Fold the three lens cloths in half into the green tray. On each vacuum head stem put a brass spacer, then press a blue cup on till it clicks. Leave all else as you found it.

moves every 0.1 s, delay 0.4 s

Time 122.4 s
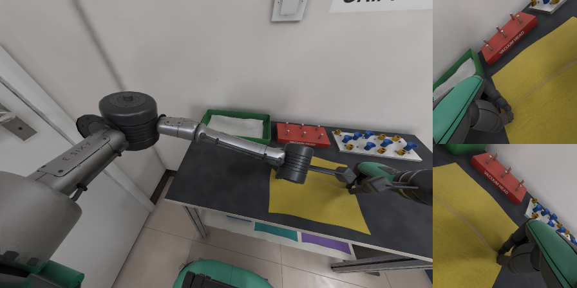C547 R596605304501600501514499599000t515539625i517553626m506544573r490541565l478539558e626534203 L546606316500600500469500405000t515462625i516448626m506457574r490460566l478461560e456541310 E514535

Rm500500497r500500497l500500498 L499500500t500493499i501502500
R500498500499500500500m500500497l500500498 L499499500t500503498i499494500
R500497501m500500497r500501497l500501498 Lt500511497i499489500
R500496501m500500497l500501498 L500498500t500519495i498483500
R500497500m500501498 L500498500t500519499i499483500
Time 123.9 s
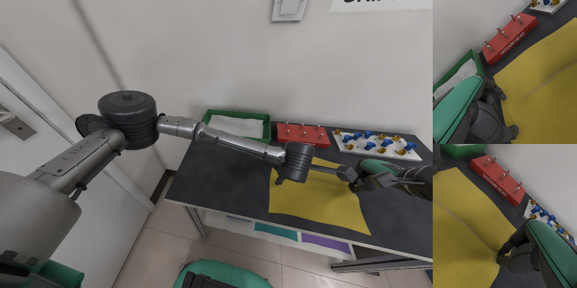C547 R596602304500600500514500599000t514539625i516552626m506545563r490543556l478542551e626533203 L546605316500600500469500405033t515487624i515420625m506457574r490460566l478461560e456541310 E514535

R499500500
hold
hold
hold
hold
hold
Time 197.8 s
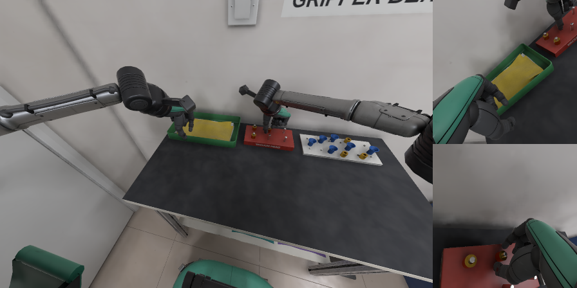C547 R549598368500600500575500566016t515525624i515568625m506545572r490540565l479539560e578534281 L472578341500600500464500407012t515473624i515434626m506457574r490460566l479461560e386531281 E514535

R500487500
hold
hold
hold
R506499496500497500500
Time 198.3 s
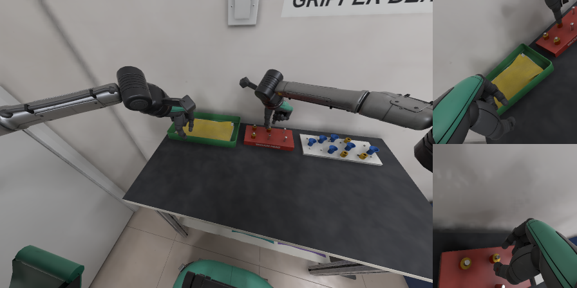C547 R549591368500600500575500566016t515525624i515568625m506544574r490541566l479539560e579531281 L472578341500600500464500407012t515473624i515434626m506457574r490460566l479461560e386531281 E514535

R512499493500495500500
R518498491500493500500
R519498490500492500500
R521498488500491500500
R523499486500489501500
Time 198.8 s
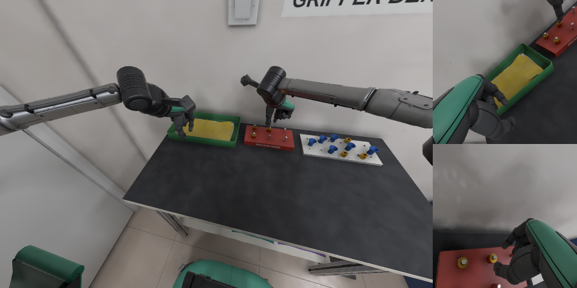C547 R551590367500600500573500568016t515525624i515568625m506544574r490541566l479539560e581530281 L472578341500600500464500407012t515473624i515434626m506457574r490460566l479461560e386531280 E514535

R527499485500488501500
R530499483500487500500
R533499482500485500500
R536500480500484500500
R537501479500482500500
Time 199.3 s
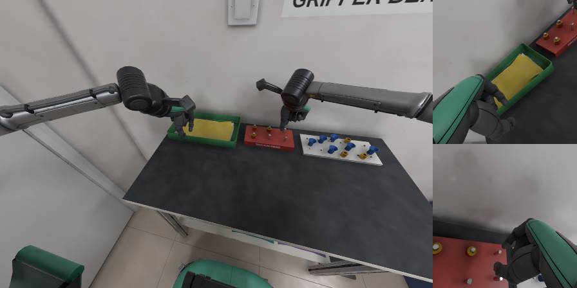C547 R562589361500600500561500579016t515525624i515568625m506544574r490541566l479539560e595529273 L472578341500600500464500407012t515473624i515434626m506457574r490460566l479461560e386531280 E514535

R538502479499481500500
R538502479499482501500
R536502480500483501500e520499463
R534503481500486501500
R531503483500489500500
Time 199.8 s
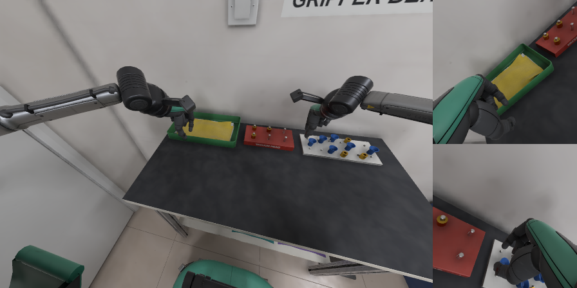C547 R580589352501600501535499594016t515525624i515568625m506544574r490541566l479539560e612529256 L472578341500600500464500407012t515473624i515434626m506457574r490460566l479461560e386531280 E514535

R528504485500492500500
R524504486500495500500
R521504488499497500500
R518505490
R515507491
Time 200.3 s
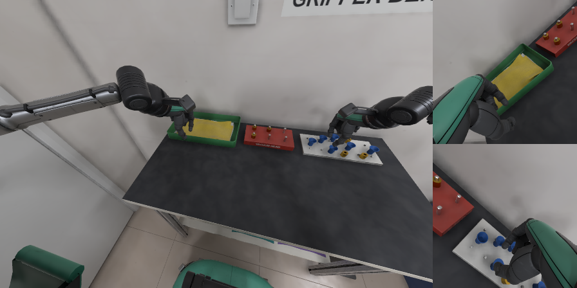C547 R598591342500600501510499599016t515525624i515568625m506544574r490541566l479539560e622529239 L472578341500600500464500407012t515473624i515434626m506457574r490460566l479461560e386531280 E514535

R512508492
R508505495
hold
hold
hold
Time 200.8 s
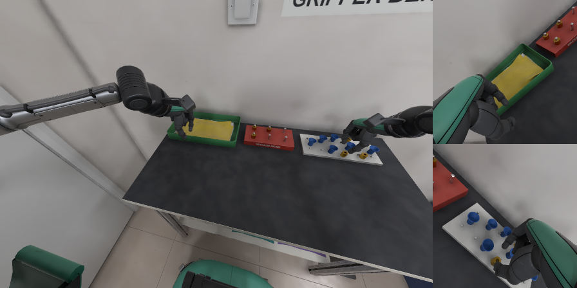C547 R608594337500600500506500600016t515525624i515568625m506544574r490541566l479539560e624531231 L472578341500600500464500407012t515473624i515434626m506457574r490460566l479461560e386531280 E514535

R501501500
R501503501
R501505501
R501507500
R501509500
R501509500
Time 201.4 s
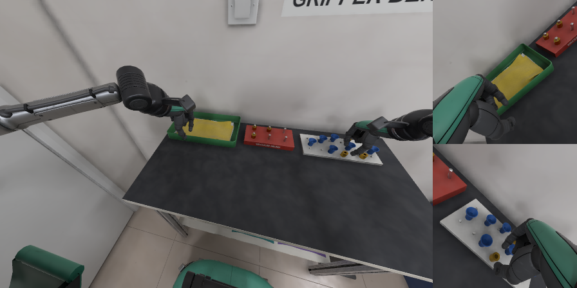C547 R609595336500600500506500600016t515525624i515568625m506544574r490541566l479539560e625531230 L472578341500600500464500407012t515473624i515434626m506457574r490460566l479461560e386531280 E514535

R500508500
R500508499
R500507499
R500505500
hold
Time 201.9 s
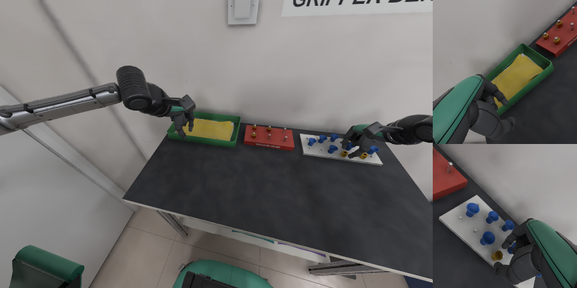C547 R610599336500600500506500600016t515525624i515568625m506544574r490541566l479539560e624532231 L472578341500600500464500407012t515473624i515434626m506457574r490460566l479461560e386531280 E514535

hold
Rt500503500i500497500
Rt500505500i500495500
Ri500495500
Rt499504500i500495500
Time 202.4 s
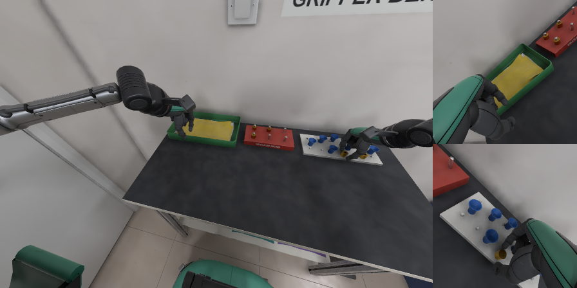C547 R610602336500600500506500600016t515525624i515568625m506544574r490541566l479539560e624533231 L472578341500600500464500407012t515473624i515434626m506457574r490460566l479461560e386531280 E514535

Rt500504500i501495500
Rt500504500i501495500
Rt500500499i500499500
Rt501506498i501493498m500500499r500500499l500500499
Rt501513496i502487495m500500497r500500497l501500498
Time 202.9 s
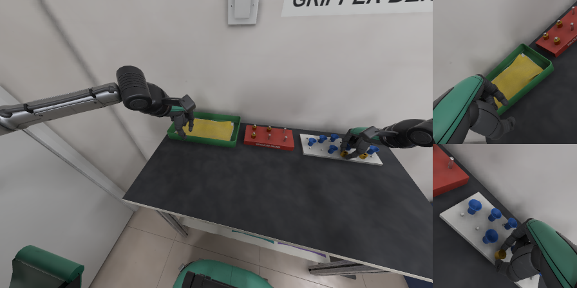C547 R610602336500600500506500600008t515530624i515563626m506544574r490541566l479539560e624533231 L472578341500600500464500407012t515473624i515434626m506457574r490460566l479461560e386531280 E514535

Rt502517495i503483494l501500497
Rm500500497r500500497
Rt502517495i502484494m500500497r500500497l501500497
Rm500500497r500500497
Rm500500497r500500497l500501498
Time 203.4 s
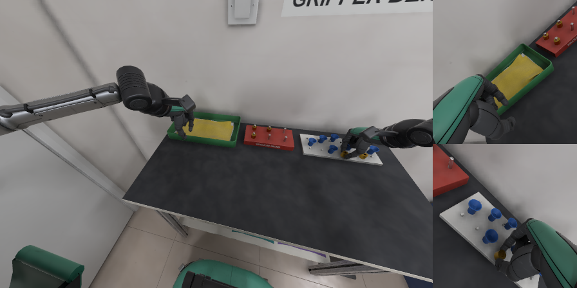C547 R610602336500600500506500600004t515533624i516559625m506544572r490540564l479539558e624533231 L472578341500600500464500407012t515473624i515434626m506457574r490460566l479461560e386531280 E514535

Rm500500497r500500497l500500498
hold
Rm500500497r500501497l500501498
R500499500
R500493500
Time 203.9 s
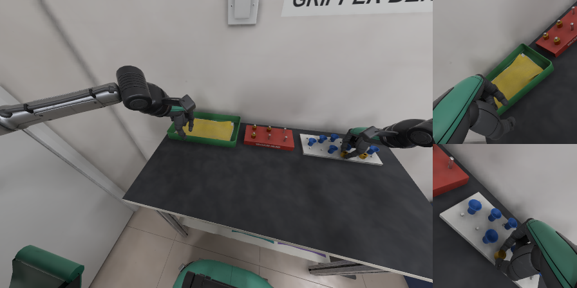C547 R610602336500600500506500600004t515533624i516559625m506544568r490540560l479539554e624533231 L472578341500600500464500407012t515473624i515434626m506457574r490460566l479461560e386531280 E514535

R500486500m500501498r499501499l500501499
R500483500
R499484499500501500500
R497483501500502500500r500502499l500501500
R493483502500503500500
R486484505500506500500
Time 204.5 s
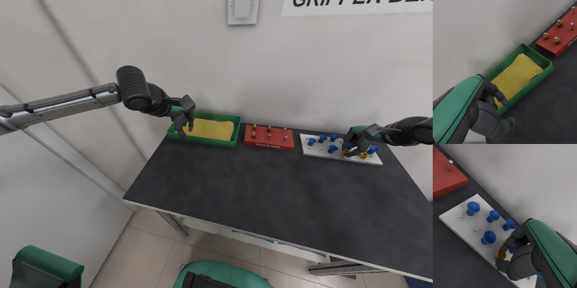C547 R610599336500600500506500600004t515533624i516559625m507545564r490541557l479541552e624532230 L472578341500600500464500407012t515473624i515434626m506457574r490460566l479461560e386531280 E514535

R479486507500510500500e497491511
R474490508500512500500
R473495508500513500500
R471498509500514500500
R468498510500516500500
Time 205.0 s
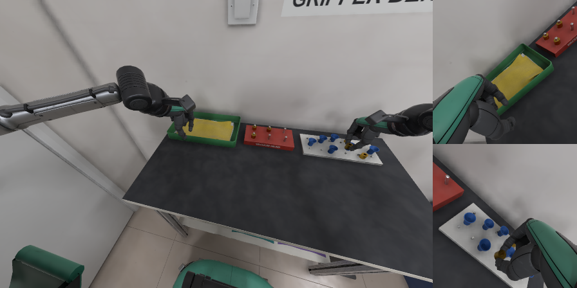C547 R607591337500600500512500599004t515533624i516559625m507545563r490543556l478542551e624530231 L472578341500600500464500407012t515473624i515434626m506457574r490460566l479461560e386531281 E514535

R466498511500517499500
R464498512500518499500
R463498512500518500500
R463499512500518500500
R464499511500516500500
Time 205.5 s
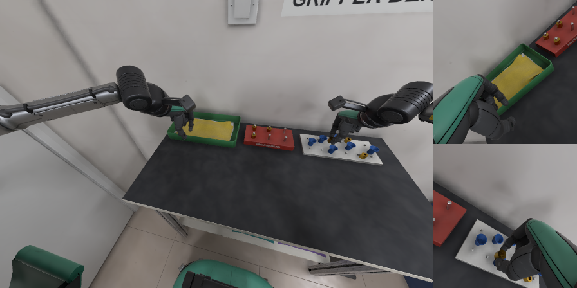C547 R594588341500600500533500595004t515533624i516559625m507545563r490543556l478542551e621528241 L472578341500600500464500407012t515473624i515434626m506457574r490460566l479461560e386531280 E514535

R465499511500514500500
R467499510500512500500
R468499509500510500500
R471499508500507500500
R475499508500504500500
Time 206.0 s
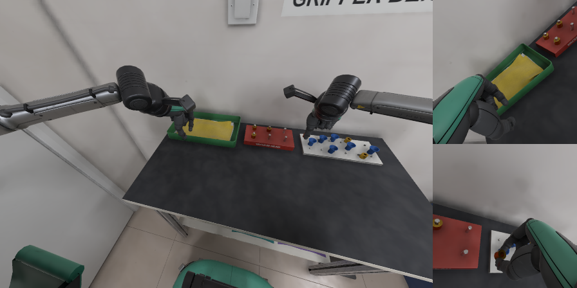C547 R573587347500600500563500578004t515533624i516559625m507545563r490543556l478542551e609527260 L472578340500600500464500407012t515473624i515434626m506457574r490460566l479461560e386531280 E514535

R478500507500502500500
R480501506
R483503505
R485505505
R486506504
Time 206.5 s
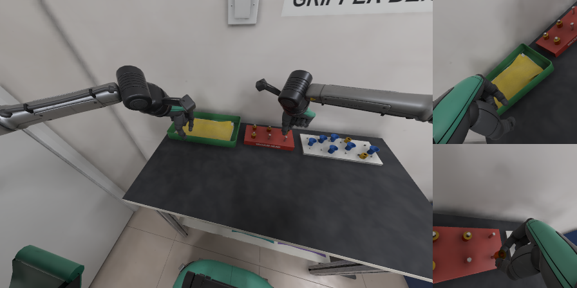C547 R558587352500600500575500567004t515533624i516559625m507545563r490543556l478542551e596528272 L472578340500600500464500407012t515473624i515434626m506457574r490460566l479461560e386531280 E514535

R488506504
R492504502
hold
hold
hold
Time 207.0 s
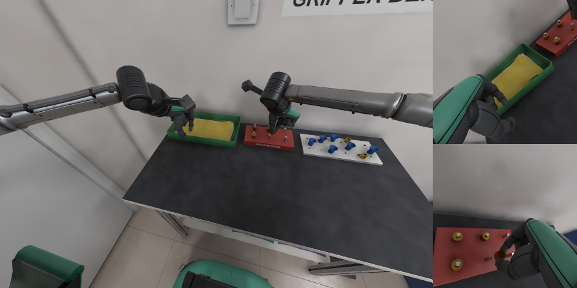C547 R549589355499600500575500566004t515533624i516559625m507545563r490543556l478542551e589529277 L472578340500600500464500407012t515473624i515434626m506457574r490460566l479461560e386531280 E514535

hold
R500500499
R500501498
R500502499
R500503500
R500503500
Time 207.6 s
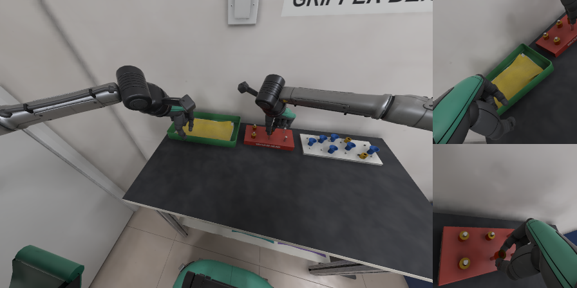C547 R546590356499600500575500566004t515533624i516559625m507545563r490543556l478542551e587530278 L472578340500600500464500407012t515473624i515434626m506457574r490460566l479461560e386531280 E514535

R500503499
R500503500
R500504500
R500505500
R500505499
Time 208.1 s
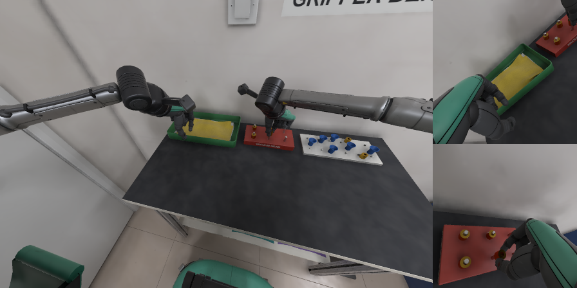C547 R546592355499600500575500566004t515533624i516559625m507545563r490543556l478542551e587530277 L472578340500600500464500407012t515473624i515434626m506457574r490460566l479461560e386531280 E514535

R500506499
R500506500
R500506500
R500505500
R500504499
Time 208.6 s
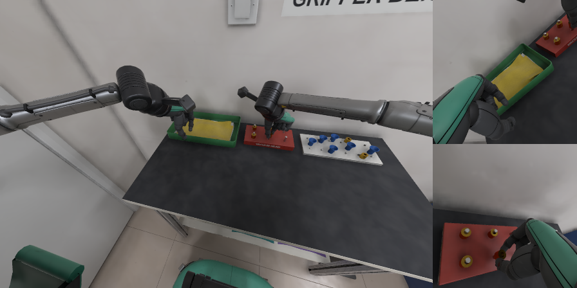C547 R547594355499600500575500566004t515533624i516559625m507545563r490543556l478542551e587531278 L472578340500600500464500407012t515473624i515434626m506457574r490460566l479461560e386531280 E514535

R500503499
R500502500
R500502500
hold
hold
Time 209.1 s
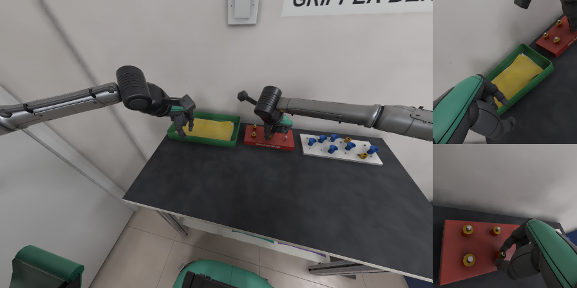C547 R547597355499600500575500566004t515533624i516559625m507545563r490543556l478542551e587533278 L472578340500600500464500407012t515473624i515434626m506457574r490460566l479461560e386531280 E514535

Rt501512496i502488496
Rt500504499i500496499
Rt500499500i500501500
Rt500499500i500501500
Rt500498500i500502500
Rt500498500i500502500
Rt500495500i499506500m500500502r500499501l500499501
Rm500501504r500500503l500500503
Rm500499505r500499504l500499504
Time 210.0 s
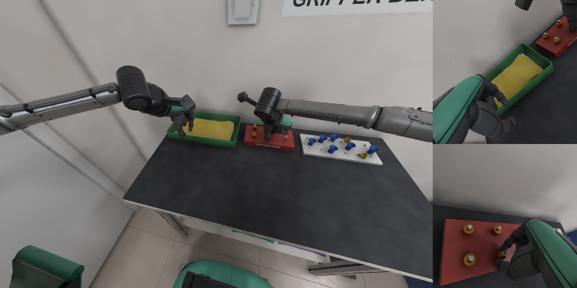C547 R547598355499600500575500566008t515531624i516561626m507545563r490543556l478542551e587533278 L472578340500600500464500407012t515473624i515434626m506457574r490460566l479461560e386531280 E514535

Rm500498507r500497505l501497504
Rr500498506l501498504
Rm499501503l501499504
Rm499500502r500500502l501500502
Rm500500502r500500502l500500502
Rm500500502l500500501
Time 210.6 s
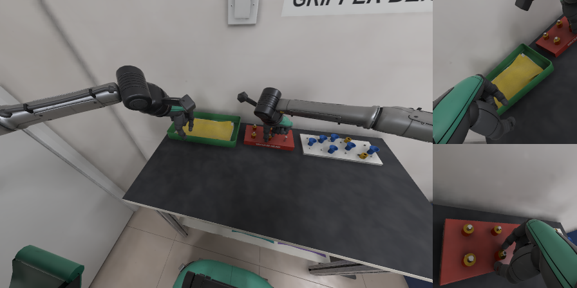C547 R547598355499600500575500566015t515526624i515568626m507545567r490542560l478541555e587533278 L472578340500600500464500407012t515473624i515434626m506457574r490460566l479461560e386531280 E514535

Rm500500502
hold
R500497500
R500494500
R500490500
R500487499
R500483499
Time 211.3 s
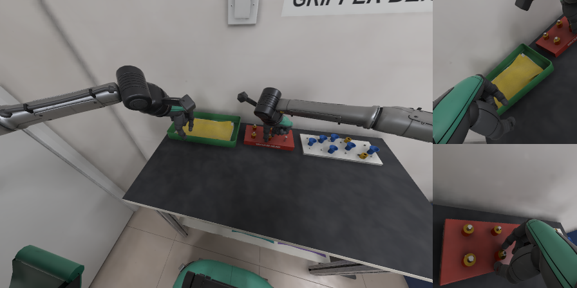C547 R547598355499600500575500566015t515526624i515568626m506543574r490541566l478539560e587533278 L472578340500600500464500407012t515473624i515434626m506457574r490460566l479461560e386531280 E514535

R500482500
R500488500
R500495500
hold
hold
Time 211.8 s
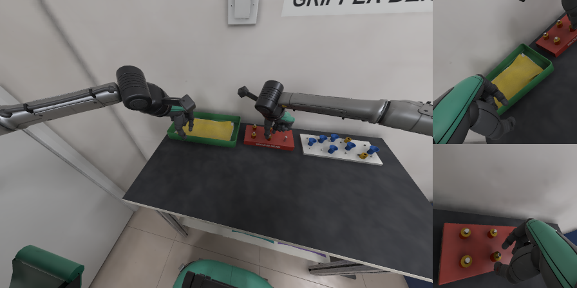C547 R547593355499600500575500566015t515526624i515568626m506543574r490541566l478539560e587531277 L472578340500600500464500407012t515473624i515434626m506457574r490460566l479461560e386531280 E514535

R507499498500499500500
R513499496500498500500
R518498494500496500500
R519498494500495500500
R521498493500495500500
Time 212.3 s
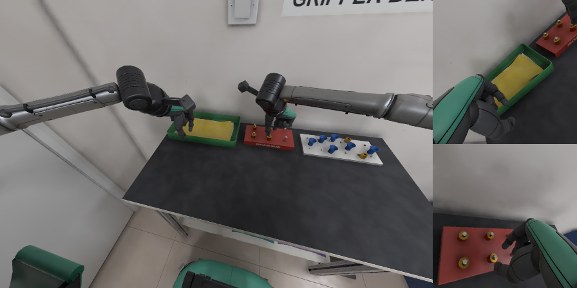C547 R547590355499600500575500566015t515526624i515568626m506543574r490541566l478539560e588529277 L472578340500600500464500407012t515473624i515434626m506457574r490460566l479461560e386531280 E514535

R523499493500495500500e520494485
R526499492500495500500
R529498491500494500500
R533498490500493500500
R536499489500492500500
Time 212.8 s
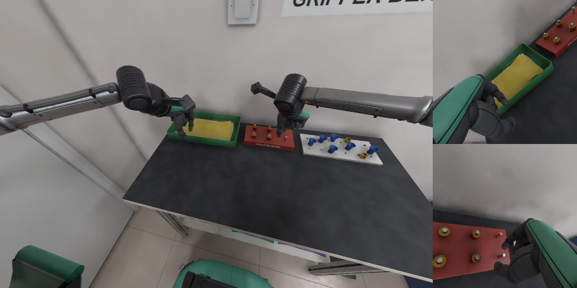C547 R556589352500600500570500572015t515526624i515568626m506543574r490541566l478539560e596528272 L472578340500600500464500407012t515473624i515434626m506457574r490460566l479461560e386531280 E514535

R538500488500492500500
R539500488500491500500
R541501488499490500500
R542501487499490500500
R541502487500490500500
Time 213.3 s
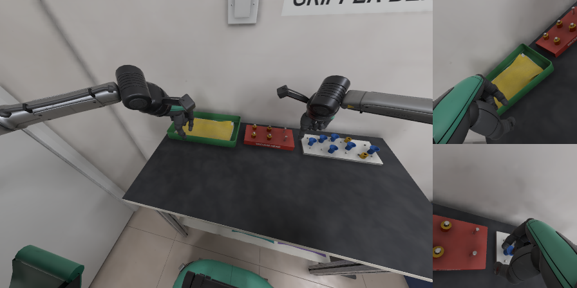C547 R573588347500600500560500580015t515526624i515568626m506543574r490541566l478539560e608526261 L472577340500600500464500407012t515473624i515434626m506457574r490460566l479461560e386531280 E514535

R541502487500491500500
R539502488500492500500
R536502489500493500500
R533503490500494500500
R530503491500496500500
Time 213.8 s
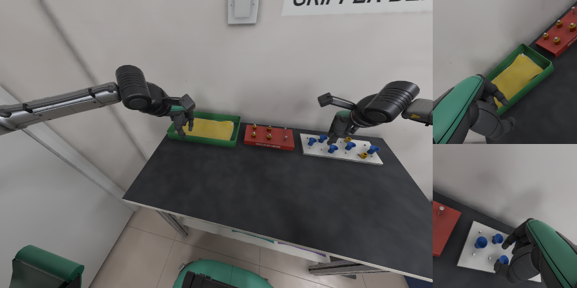C547 R595589341500600500545500589015t515526624i515568626m506543574r490541566l478539560e620528244 L472577340500600500464500407012t515473624i515434626m506457574r490460566l479461560e386531280 E514535

R527502492500497500500
R524502492
R521503493e502498491
R518505494
R516506496
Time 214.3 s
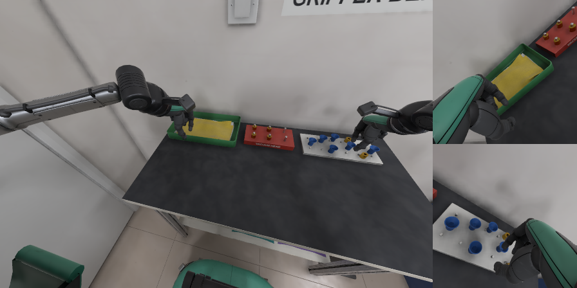C547 R611590337500600500536500593015t515526624i515568626m506543574r490541566l478539560e624530232 L472577340500600500464500407012t515473624i515434626m506457574r490460566l479461560e386531280 E514535

R514508496
R508505497
R503502498
hold
hold
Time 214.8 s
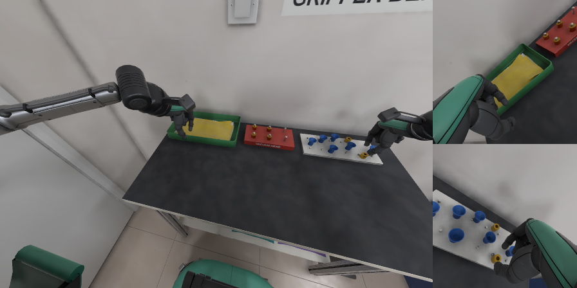C547 R623593334500600500534500594015t515526624i515568626m506543574r490541566l478539560e625530227 L472577340500600500464500407012t515473624i515434626m506457574r490460566l479461560e386531280 E514535

R500501501500499500500
R501503501
R501506501
R501507500
R501508500
R500509500
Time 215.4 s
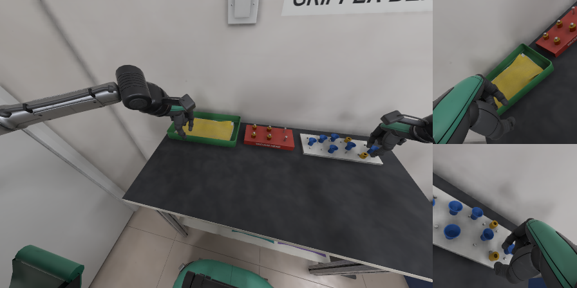C547 R624594333500600500534500594015t515526624i515568626m506543574r490541566l478539560e625530226 L472577340500600500464500407012t515473624i515434626m506457574r490460566l479461560e386531280 E514535

R500509500
R500508500
R500507500
R500505500
hold
